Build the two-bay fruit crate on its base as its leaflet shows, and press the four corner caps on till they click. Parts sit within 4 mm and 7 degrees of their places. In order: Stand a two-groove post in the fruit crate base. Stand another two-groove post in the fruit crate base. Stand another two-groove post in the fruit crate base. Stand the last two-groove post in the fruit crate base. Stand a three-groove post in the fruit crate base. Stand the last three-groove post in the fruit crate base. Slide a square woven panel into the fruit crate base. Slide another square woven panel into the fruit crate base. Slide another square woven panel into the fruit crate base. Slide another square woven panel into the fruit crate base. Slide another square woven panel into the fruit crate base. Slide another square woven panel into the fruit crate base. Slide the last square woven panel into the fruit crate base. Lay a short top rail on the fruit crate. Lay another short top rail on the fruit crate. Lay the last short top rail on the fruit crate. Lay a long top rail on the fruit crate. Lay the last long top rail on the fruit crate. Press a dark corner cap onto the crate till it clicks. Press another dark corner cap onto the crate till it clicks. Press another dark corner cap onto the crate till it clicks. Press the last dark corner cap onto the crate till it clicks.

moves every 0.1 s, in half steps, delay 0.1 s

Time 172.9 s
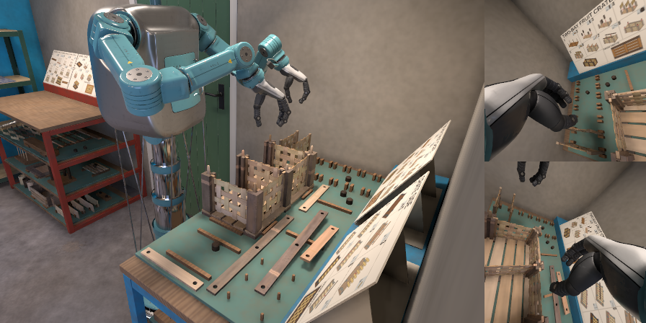C525 R522574484500600500597500523050t515514625i521579626m504579626e443541434 L554575555503600502400503505026t515474624i524433625m506432625e509562616

L534572564499536502500
L535582565499538502500
L535586565499538502500
L535588565499538502500
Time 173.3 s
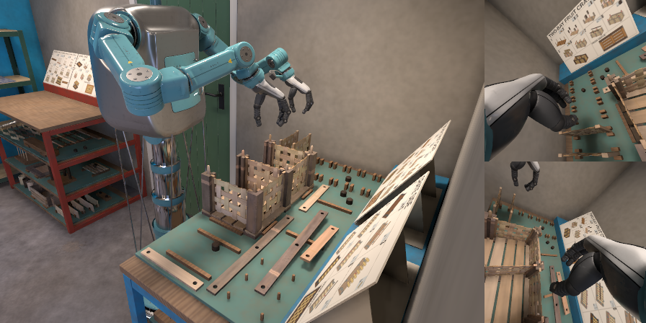C525 R522574484500600500597500523050t515514625i521579626m504579626e443541434 L561590568502600501404501529026t515474624i524433625m506432625e502562634

L534586562499538502500
L531582556497536501500
L525574546497530501500
L518566535499522502500
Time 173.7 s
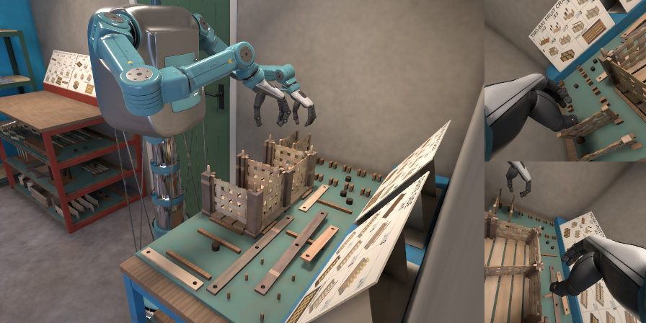C525 R522574484500600500597500523050t515514625i521579626m504579626e443541434 L568608580500600500415500553026t515474624i524433625m506432625e497560645

L512552520499514502500
L506540510500508500500
L503522504
hold
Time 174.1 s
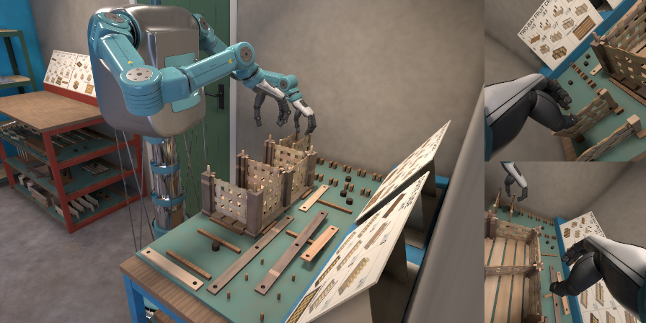C525 R522574484500600500597500523050t515514625i521579626m504579626e443541434 L570617584499600500421500561026t515474624i524433625m506432625e496560645

hold
hold
L501512498
L501524498
L501534498
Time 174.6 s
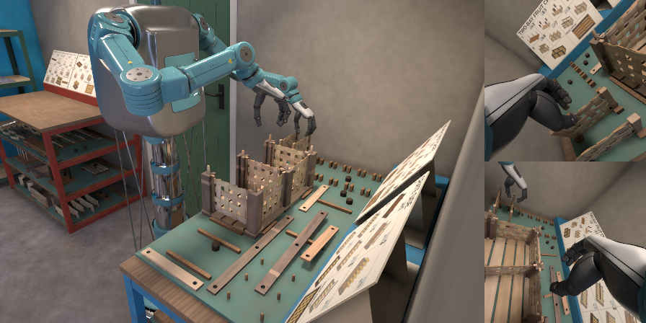C525 R522574484500600500597500523050t515514625i521579626m504579626e443541434 L570619584500600500421500561026t515474624i524433625m506432625e496561644

L501534498t500499500i500501500m500502500
L498532499t500496500i500503500m500504500
L498526499i500503500m500504500
L498518499i500503500m500503500
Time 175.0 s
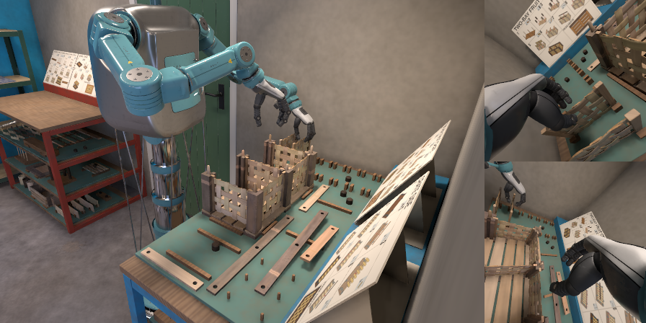C525 R522574484500600500597500523050t515514625i521579626m504579626e443541434 L571625584500600500421500561023t516473624i524434625m506434625e496563642

L501510498t500501500i500499500m501500500
L502506501t500497500i500501500m500502500
Lt500500501m500501500
Lt500499500i500501500
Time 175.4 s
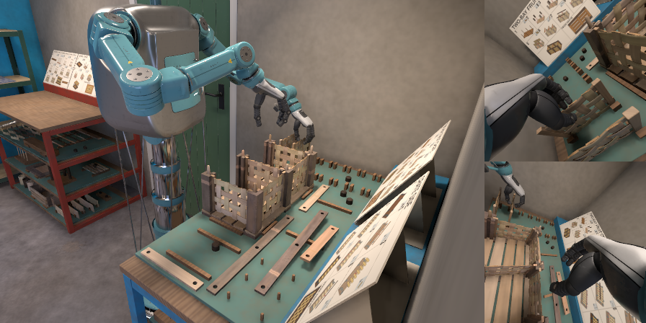C525 R522574484500600500597500523050t515514625i521579626m504579626e443541434 L571628584500600500421500561018t516470624i524436625m506437625e496564641

Lt500494499i500503500m500503499
Lt500496500i500503500m500505500
Li500504500
Lt499498501i500504501m500504501
Lt499497500i500504500m500504500
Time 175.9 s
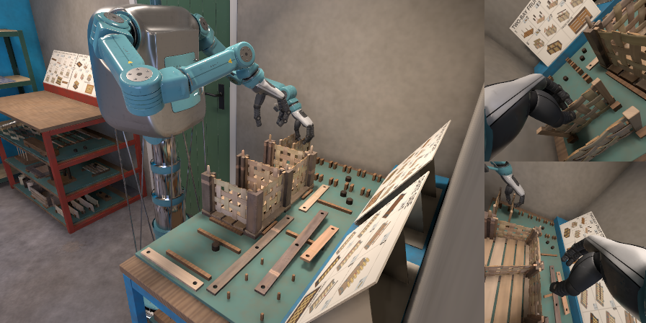C525 R522574484500600500597500523050t515514625i521579626m504579626e443541434 L571628584500600500421500561010t516466624i524440625m506442625e496564641

Lt500495500i500505500m500505500
Lt500495500i500506500m500505500
Lt500500499i500505500m500500499
Lt500496499i500501499m500502499
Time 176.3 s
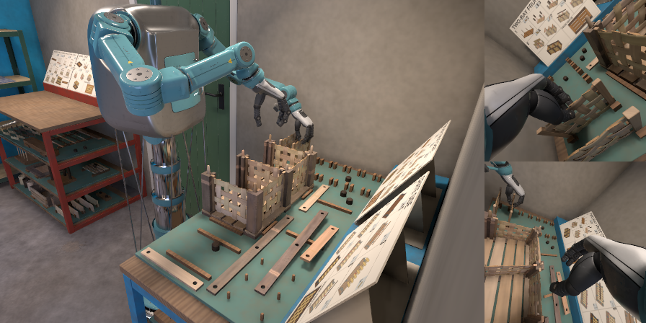C525 R522574484500600500597500523050t515514625i521579626m504579626e443541434 L571628584500600500421500561003t515463625i524445626m506446626e496564641

L500500500t501491497i499502498m500504498
Lt501485496i499504498m500506498
Lt501485495i498506498m499507497
L500496500
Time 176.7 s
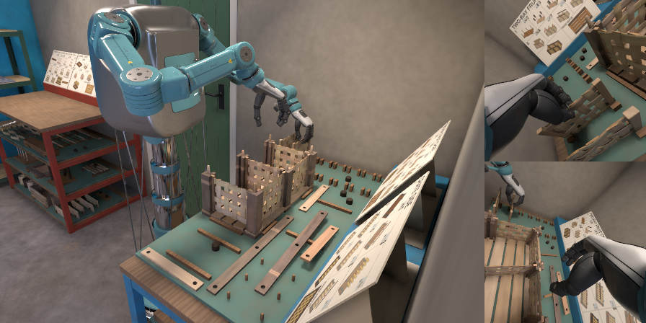C525 R522574484500600500597500523050t515514625i521579626m504579626e443541434 L571628584500600500421500561001t515462624i524446625m507446626e496564641

L500480500m499508496
L500458500
L500432500
L498414499
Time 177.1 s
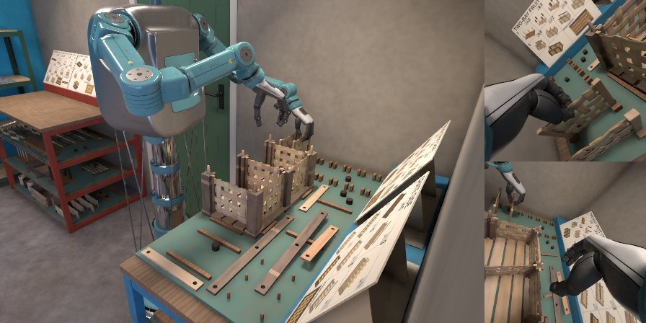C525 R522574484500600500597500523050t515514625i521579626m504579626e443541434 L571626584500600500421500561001t515462624i523446625m506446626e496563642

L498398499
L494392494
L484392484498500499500e514462521
L469400474e511468517
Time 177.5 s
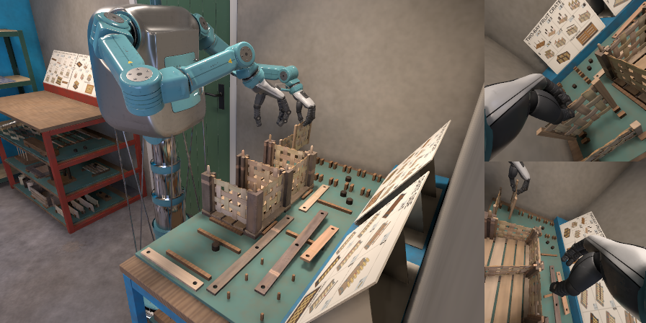C525 R522574484500600500597500523050t515514625i521579626m504579626e443541434 L570607584500600500421500561001t515462624i523446626m507446626e498556647

L451414460498500499500e509480509
L437430448
L427448437498500499500
L421464432
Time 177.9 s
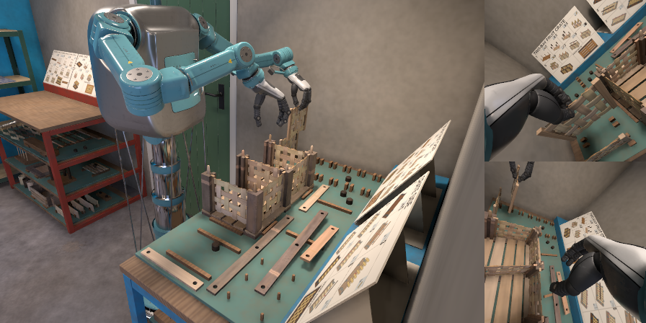C525 R522574484499600500597500523050t515514625i521579626m504579626e443541434 L561586576501600499420502560001t515462624i523446626m507446626e500552650

L417474430
L416476429498500499500
L416478429
L416478429
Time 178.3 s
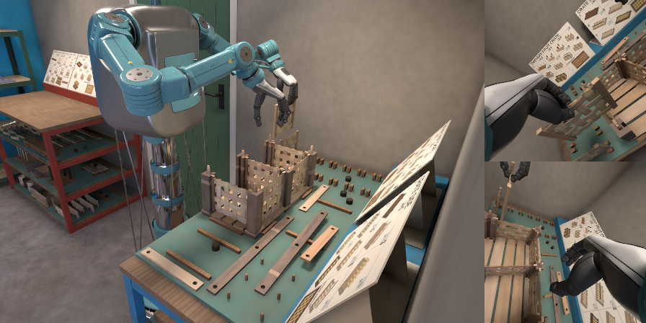C525 R522574484499600500597500523050t515514625i521579626m504579626e443541434 L544580562502600498420503560001t515462624i523446626m507446626e502556643

L418482433498500499500
L424486436
L432496445
L443504453
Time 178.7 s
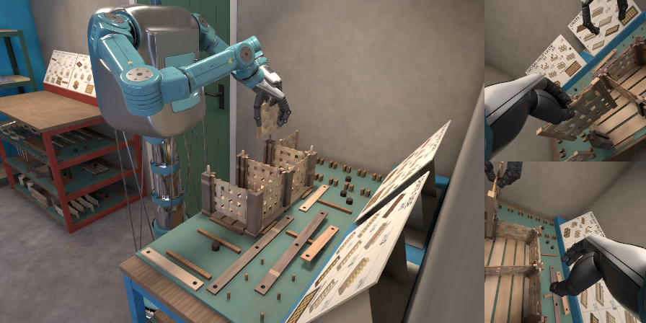C525 R522574484499600500597500523050t515514625i521579626m504579626e443541434 L527576548504600497420505560001t515462624i523446626m507446626e504562629

L463516468
L478520481
L490516493500500500500
hold
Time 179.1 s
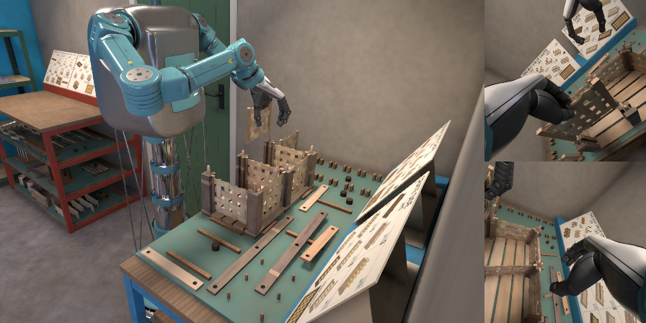C525 R522574484500600500597500523050t515514625i521579626m504579626e443541434 L518578541504600497420505560001t515462624i523446626m507446626e504566621

hold
hold
L499506502500504500500
L496514503499508502500
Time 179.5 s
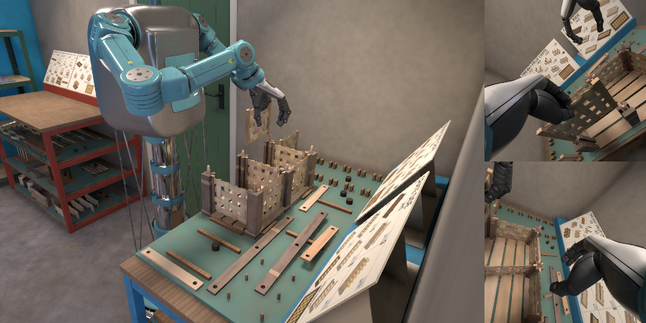C525 R522574484500600500597500523050t515514625i521579626m504579626e443541434 L518579540504600497420505560001t515462624i523446626m507446626e503567621

L496526503
L499532502500504500500
L500530500
L500524500
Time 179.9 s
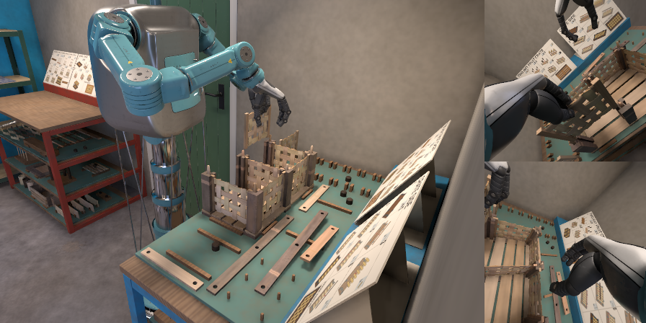C525 R522574484500600500597500523050t515514625i521579626m504579626e443541434 L517584541503600497423504563001t515462624i523446626m507446626e501568624

L500514500
hold
hold
hold
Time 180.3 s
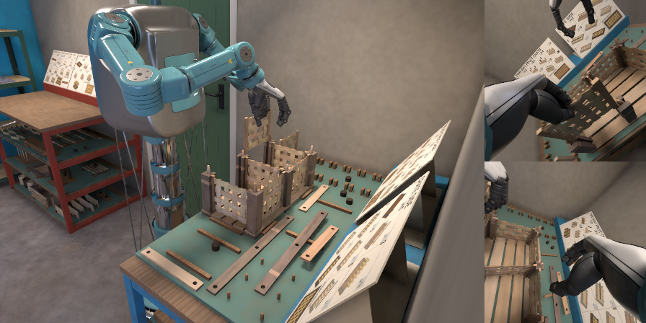C525 R522574484500600500597500523050t515514625i521579626m504579626e443541434 L517587541503600497423505564001t515462624i523446626m507446626e500568626

L500500500500498500500
hold
L500502500500498500500
L500506500
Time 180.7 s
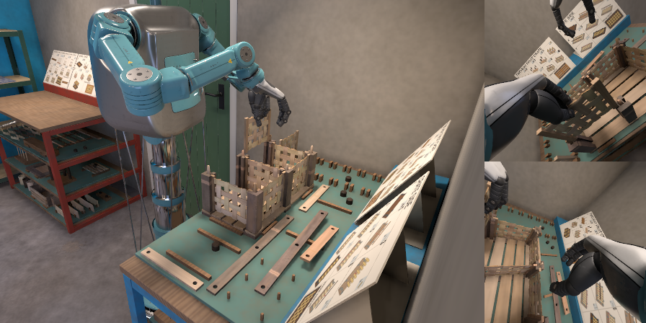C525 R522574484500600500597500523050t515514625i521579626m504579626e443541434 L517587541503600497422505563001t515462624i523446626m507446626e500569625

L500508500
L500510500
L499512502
L499512502
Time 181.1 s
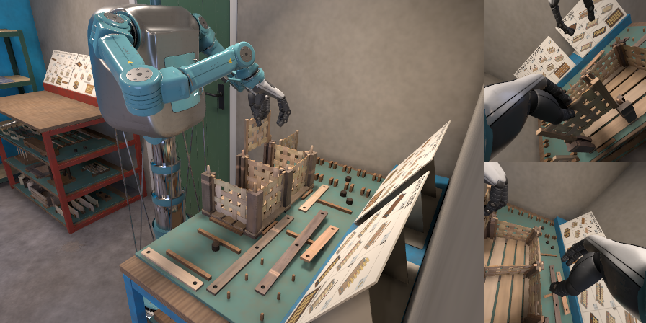C525 R522574484500600500597500523050t515514625i521579626m504579626e443541434 L517589541503600497422505563001t515462624i523446626m507446626e499569626

L500508500
hold
hold
hold
L500516500
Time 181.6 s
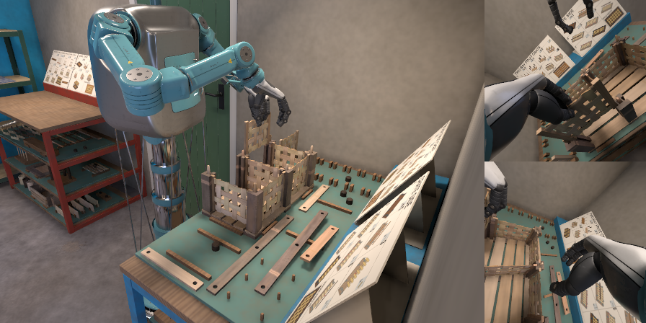C525 R522574484500600500597500523050t515514625i521579626m504579626e443541434 L517590541503600497422505563001t515462624i523446626m507446626e498569626

L499536502
L499558502
L499574502499500502500e477510522
L500584500
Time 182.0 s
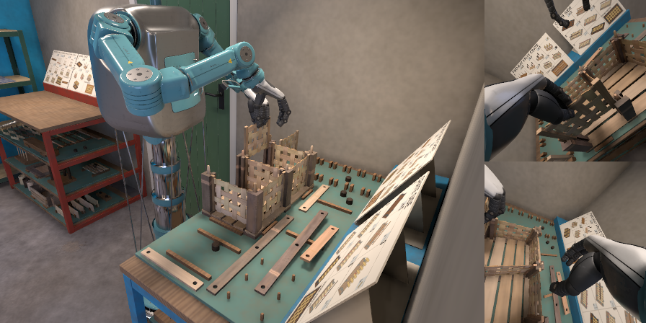C525 R522574484500600500597500523050t515514625i521579626m504579626e443541434 L517597541503600497422504563001t515462624i523446626m507446626e495571628

L502584501
L499578502
L499566502
L500550500
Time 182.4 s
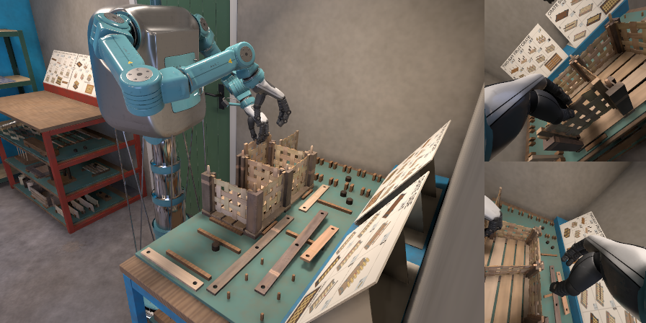C525 R522574484500600500597500523050t515514625i521579626m504579626e443541434 L517614541502600497422504563001t515462624i523446626m507446626e490574631

L498536499
L498522499
L500512500
L500506500
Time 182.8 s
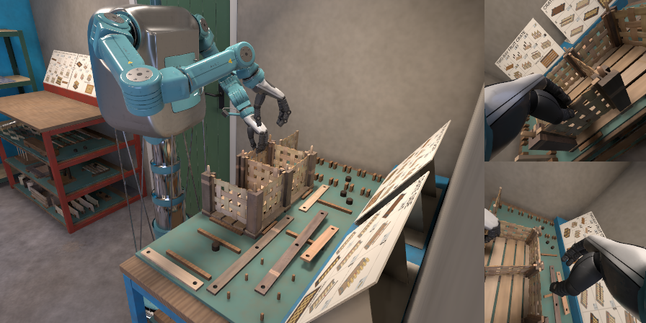C525 R522574484500600500597500523050t515514625i521579626m504579626e443541434 L517622541502600496422504563001t515461624i523445626m507446626e487575631

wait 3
Lt501494498i500503499m499504498
Lt500499500i500501500m500501500
Lt500501500i500499500m500499500
Lt500501500i499498500m500498500
Lt500502500i500498500m500498500
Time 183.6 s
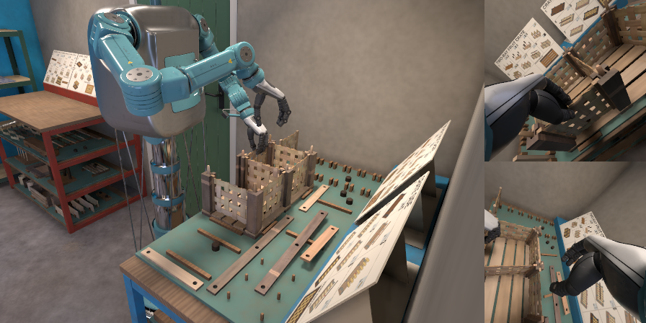C525 R522574484500600500597500523050t515514625i521579626m504579626e443541434 L517623541502600496422504563004t515463625i523444626m507445626e487576631

Lt500502500i500497500m500497500
Lt500505500i500495500m500494500
Lt500504500
Li500497500
hold
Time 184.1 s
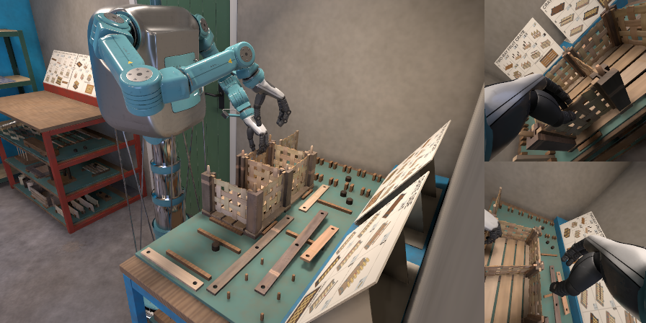C525 R522574484500600500597500523050t515514625i521579626m504579626e443541434 L517623541502600496422504563013t515468625i523439626m506439626e487576631

Li501500500
hold
L500490500t500504500i500496500m500496500
L500470500t500505500i500494500m500495500
L503446506499500502500
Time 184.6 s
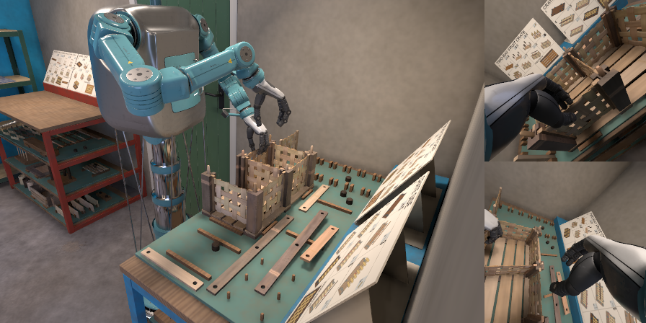C525 R522574484500600500597500523050t515514625i521579626m504579626e443541434 L517622541502600496422504563019t515470625i524436626m506436626e487576631

L510428515498500504500e529472518
L528432536493500508500
L548450563486500513500
L561474584482500515500
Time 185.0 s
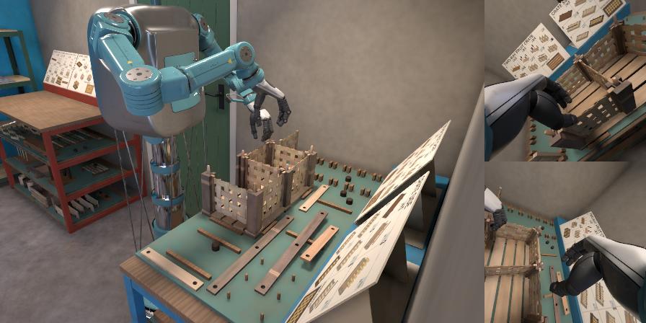C525 R522574484500600500597500523050t515514625i521579626m504579626e443541434 L521609546499600493422503562026t515473625i524433626m506433626e492570635

L566492593481500517500
L568506592481500517500
L568512592481498517500
L568514592481498517500
